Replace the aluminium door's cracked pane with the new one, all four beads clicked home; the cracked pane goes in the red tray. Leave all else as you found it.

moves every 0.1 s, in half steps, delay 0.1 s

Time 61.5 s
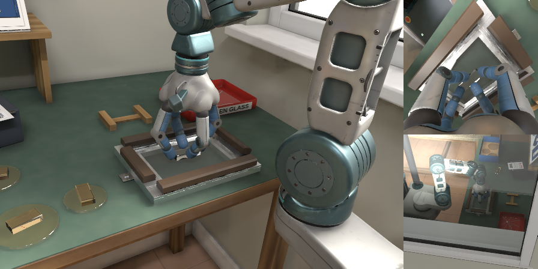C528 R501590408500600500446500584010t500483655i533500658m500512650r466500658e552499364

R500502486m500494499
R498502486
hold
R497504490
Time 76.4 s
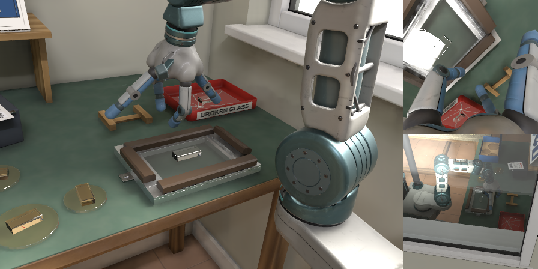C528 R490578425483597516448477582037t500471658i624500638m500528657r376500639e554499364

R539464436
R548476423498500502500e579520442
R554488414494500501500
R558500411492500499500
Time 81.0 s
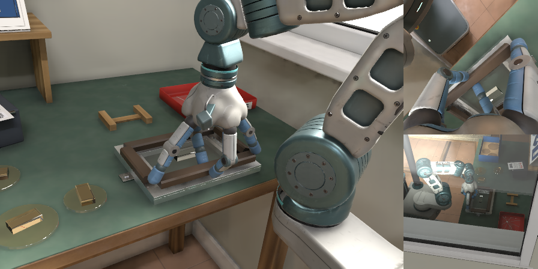C528 R511589393500600500446500584018t500482657i610500649m500519657r390500649e567502353

hold
hold
hold
R498504498
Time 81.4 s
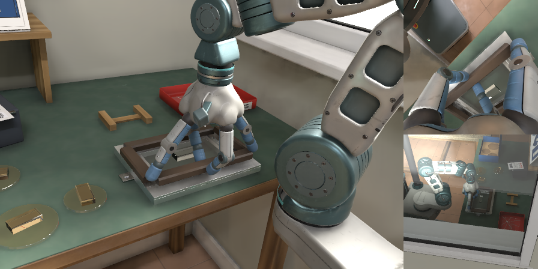C528 R511589394500600500446500584018t500482657i610500649m500519657r390500649e566502354

R498508498
R498510500
R500508500
hold
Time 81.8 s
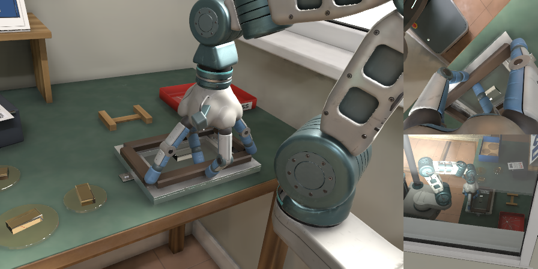C528 R510590394500600500446500584018t500482657i610500649m500519657r390500649e566501354

hold
Rt500509496i495500503m500485492r505500503
Rt500503499i498500501m500495498r502500501
Rt500499500i499500500m500501500r501500500
R500502500t500497500i499500500m500503500r501500500
Rt500495500i500500501m500505500r500500501
Rt500492500i506500496m500507500r497500498
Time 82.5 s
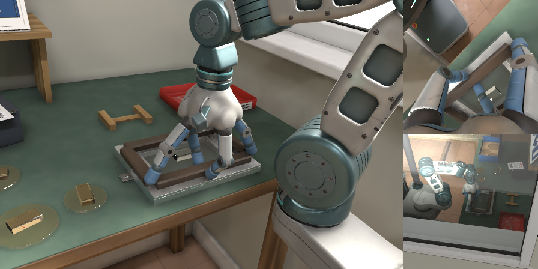C528 R510590394500600500446500584024t500479656i611500648m500522657r389500648e566501354

Rt500491501i507500495m500508500r490500493
Rt500492501i509500493m500507500
Rt500494501m500505500
Rt500500501i506500495m500504501r495500495
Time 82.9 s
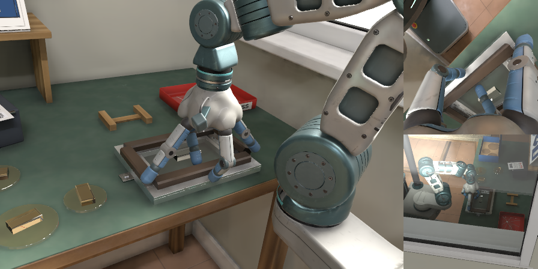C528 R510591394500600500446500584040t500469657i620500642m500529656r380500642e566501354

Rt500502500i504500496
Rt500503500r497500497
hold
Ri501500499m500501502
R500494500
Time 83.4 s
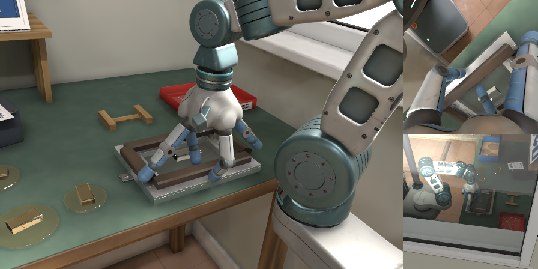C528 R510590394500600500446500584038t500472658i623500639m500530657r376500639e566501354

R500482500
R505474493m500499500
R517472477m500497499
R520484469
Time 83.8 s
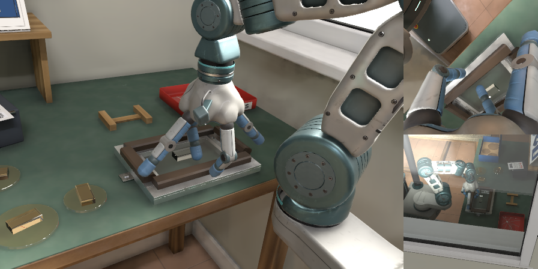C528 R512586392500600500446500584038t500472658i624500638m500530658r376500638e569503352

R518500473
R510512484
R505516493
R502518498
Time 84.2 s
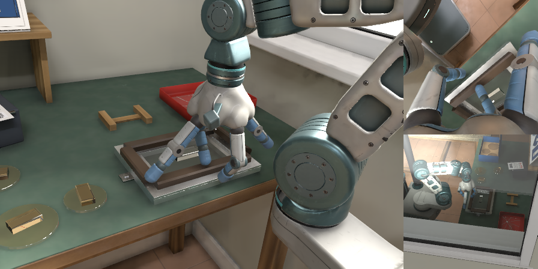C528 R514587388500600501446499584036t500472658i624500638m500528657r376500638e573505349

R502522498
R501522496
R503520495495500497500m500502502
Rm500502503
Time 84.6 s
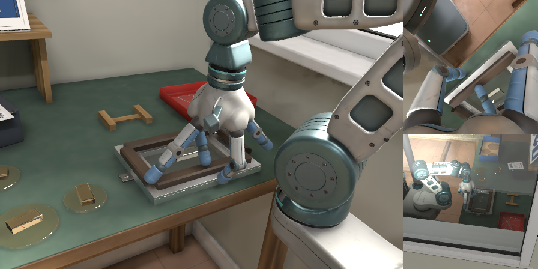C528 R514587389498600502446497584035t500472658i624500638m500526655r376500638e574505349

Rm500503504
hold
hold
R501510496m500504504
R501500494495500497500m500504505
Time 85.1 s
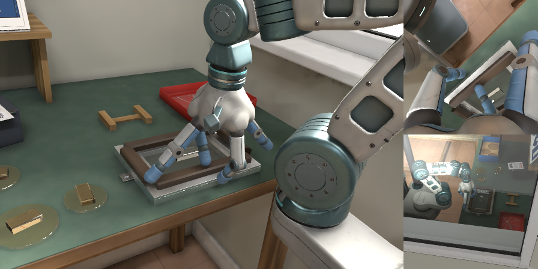C528 R514587389498600502447497584035t500472658i624500638m500527656r376500638e574505349

R501484496498504502500m500504504
R500470498504508512500
R496462501509518519500m500500499
R494462499511524523500m500498498
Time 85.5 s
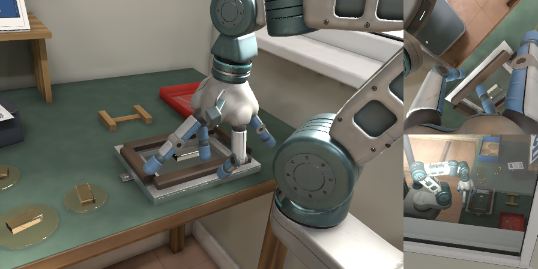C528 R514582388491599506453491588039t500472658i624500638m500530660r376500638e579509345

R486466500509528523500m500498498
R482470503505530522500
R477476505501532520500m500499499
R472480504499534518500
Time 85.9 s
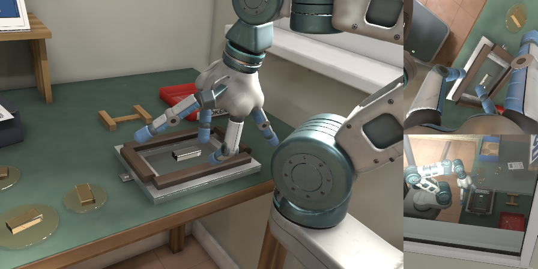C528 R510575389478597513475481595037t500472658i624500638m500528658r376500638e584514340

R468484504494536515500
R466490505489536510500
R467494507489536508500
R469494506489536508500
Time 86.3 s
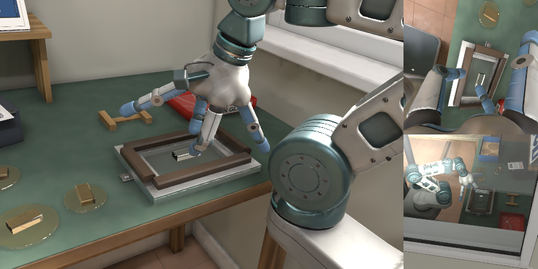C528 R504573389474596514499485599036t500472658i624500638m500528658r376500638e582512340

R468496504489536508500
R469498506489536508500
R467500507489536508500
R468500504489536508500
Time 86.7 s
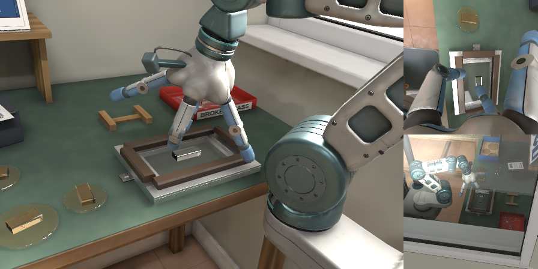C528 R497572391473595513526494596036t500472658i624500638m500528658r376500638e576509342

R466502505489536508500
R467502507489536508500
R467504507489536508500
R466506505489536508500
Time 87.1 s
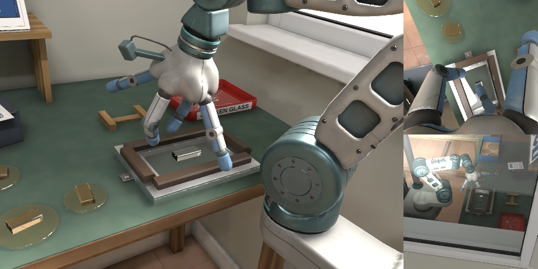C528 R489573392472595513554505584036t500472658i624500638m500528658r376500638e568505345

R464510505489536506500
R464514505488536502500
R467520507487534494500
R471526506484530486500
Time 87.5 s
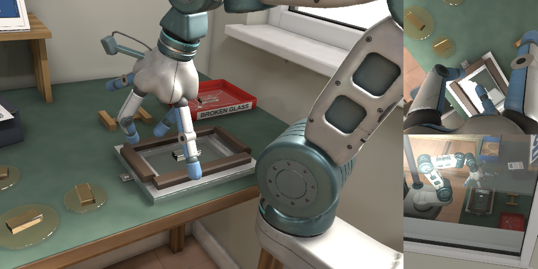C528 R483575393474596511571511569036t500472658i624500638m500528658r376500638e561503347

R477530505485526480500
R486532502487520480500
R494520499492512487500
hold
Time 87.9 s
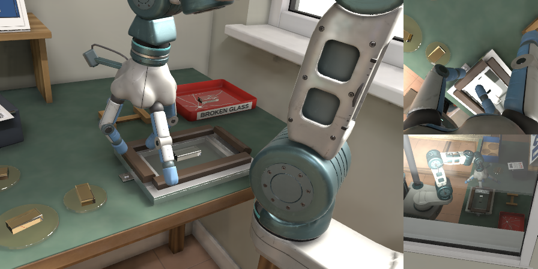C528 R479581393489599504584507555036t500472658i624500638m500528658r376500638e547499353

R500500500
R500500500
hold
R500508500497500494500
R498522500494500483500
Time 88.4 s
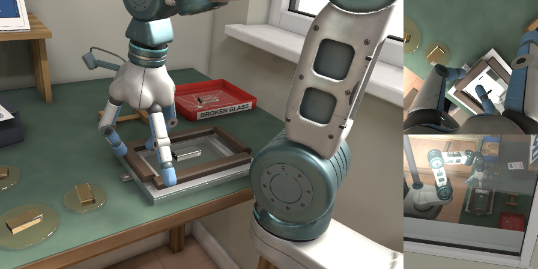C528 R479582393490599504584507554036t500472658i624500638m500528658r376500638e544499354

R496530501493498479500
R498530500
R502522500
R502516500
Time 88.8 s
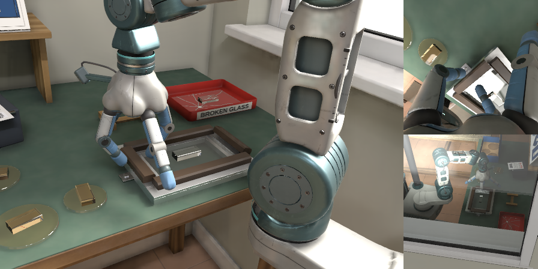C528 R479588393500600500584500554036t500472658i624500638m500528658r376500638e537499358

R500512500
hold
hold
hold
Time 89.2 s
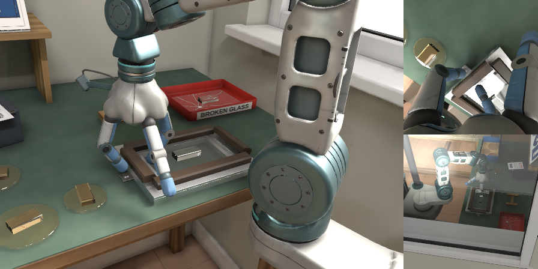C528 R479589393500600501584500554036t500472658i624500638m500528658r376500638e537499358

Rt500512500m500489500
Rt500504499m500495498
Rt500504500m500496500
Rt500505500m500495500
Rt500504501m500497501
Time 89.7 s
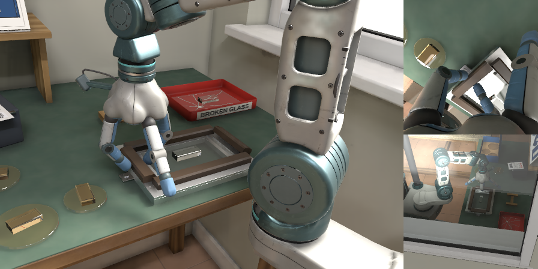C528 R479589393500600501584500554024t500478657i624500638m500522657r376500638e537499358

Rt500502500m500495500
Rt500505497i499500500m500492496r501500500
Rt500510494i496500503m500485491r504500503
Rt500514492i493500506m500479488r507500506
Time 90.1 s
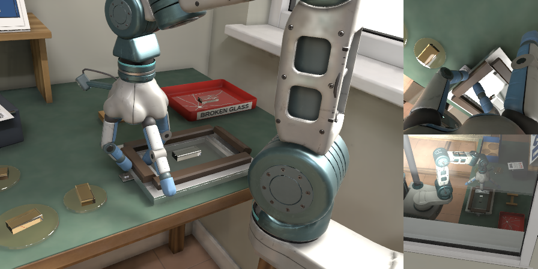C528 R479589393500600501584500554019t500481658i623500639m500520658r377500639e537499358

Ri493500505r507500505
Ri493500505r507500505
Ri493500505r507500505
Ri493500505r507500505
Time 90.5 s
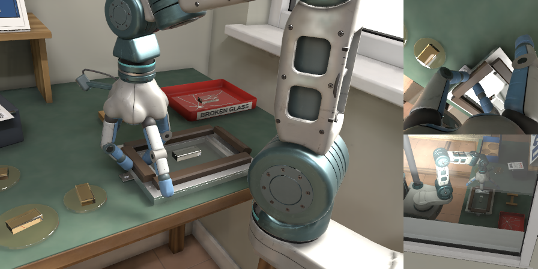C528 R479589393500600501584500554018t500482657i615500645m500519657r385500645e537499358

Ri493500505r507500505
Ri493500504r507500504
Ri493500504r507500504
R505496503i493500504r508500504
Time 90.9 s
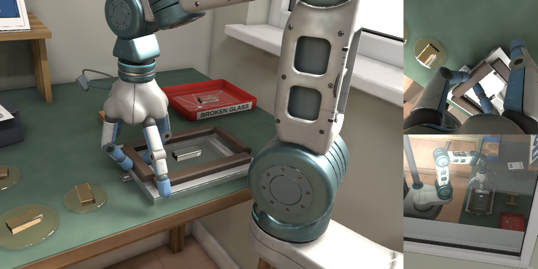C528 R479589393500600501584500554018t500482657i608500650m500519657r392500650e537499358

R509492507
R516494512i495500503m500479488r505500503
R520498511i495500503r504500502
R515500508498502500500
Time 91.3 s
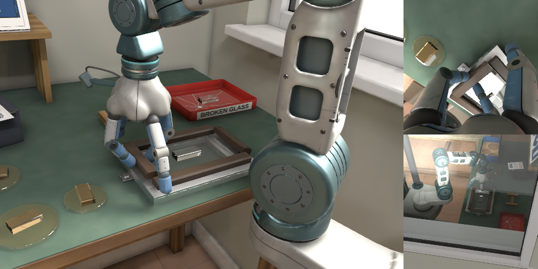C528 R481588395500600501584500554018t500482657i600500654m500519657r400500654e539499358

hold
R500500500500500498500
hold
hold
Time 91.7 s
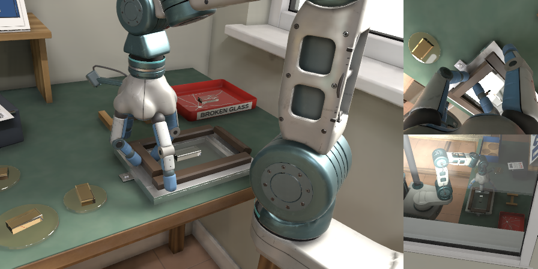C528 R482588395500600500584500554018t500482657i597500656m500519657r402500655e539499358

hold
R500504500
R500510500
R500512502
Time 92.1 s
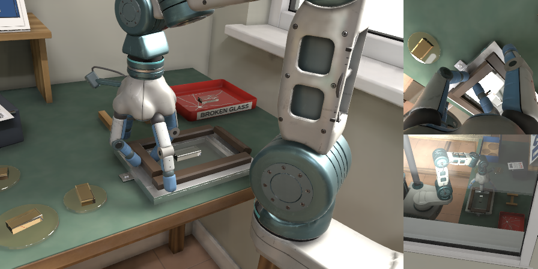C528 R482589395500600500584500554018t500482657i597500656m500519657r402500655e539499358

R500508500
hold
hold
Rt500509496m500484492
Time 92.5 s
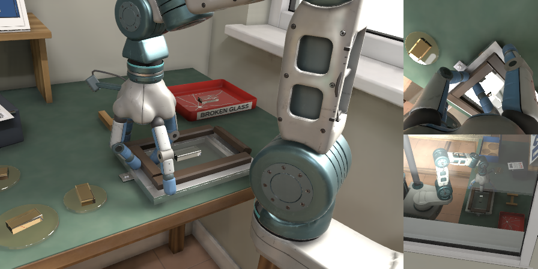C528 R482590395500600500584500554018t500482657i597500656m500519657r402500655e538499359

Rt500503499m500494498
Rt500499500m500501500
R500502500t500497500m500503500
Rt500495500m500505500
Rt500492500i513500493m500507500r488500494
Rt500491501i517500490m500508500r485500492
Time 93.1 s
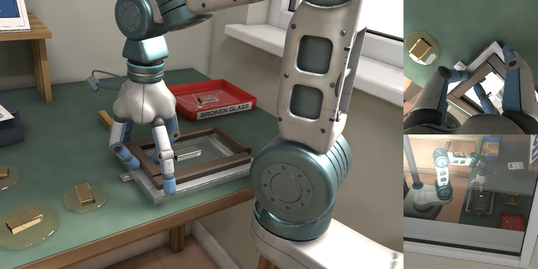C528 R482590395500600500584500554027t500477656i599500655m500524657r400500654e538499359

Rt500491501m500508500r482500489
Ri513500491r486500490
Rt500500501i512500491r488500491
Rt500503500i509500492r492500493
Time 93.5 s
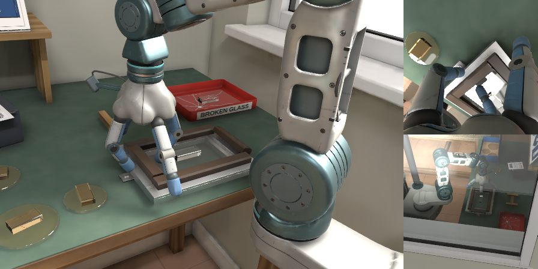C528 R482591395500600500584500554042t500469658i618500643m500530657r381500642e538499359

Ri506500495m500502501
Rm500501501
hold
R502494502m500500501
R502482500
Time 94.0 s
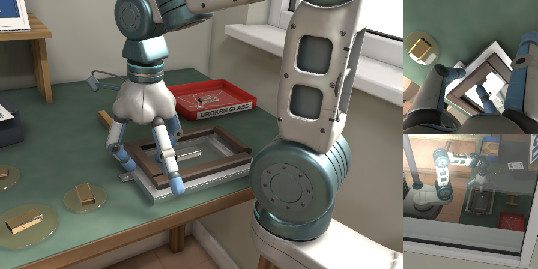C528 R482590395501600500584499554039t500472657i623500639m500530657r376500638e538499358

R491474495m500498500
R476472485m500497500
R467482482
R473500484
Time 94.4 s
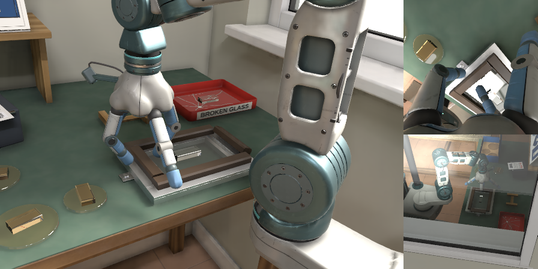C528 R479585394500600500584500554038t500472657i624500639m500529658r376500638e537499357

R484512488
R493516495
R498514500500500502500
R498518500
